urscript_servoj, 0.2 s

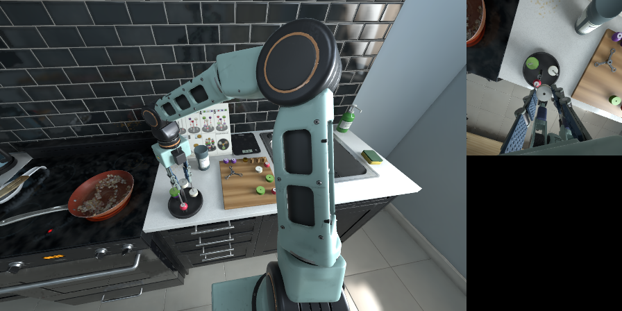R joints 8 29 53 103 -26 61 18, 422 256 185, 0 0 -100, 61 -79 0, 36. Torso joints 441. Base. Camera 3 123 669, 74 -11 -67, -14 -99 0
servoj([0.1356, 0.5057, 0.9291, 1.7985, -0.4609, 1.0682, 0.3071])
rq_move(189)
set_torso([0.441])
set_base([0.000, 0.000, 0.0000])

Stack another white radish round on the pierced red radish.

servoj([0.0666, 0.5250, 0.9166, 1.7715, -0.4671, 1.0711, 0.3617])
rq_move(197)
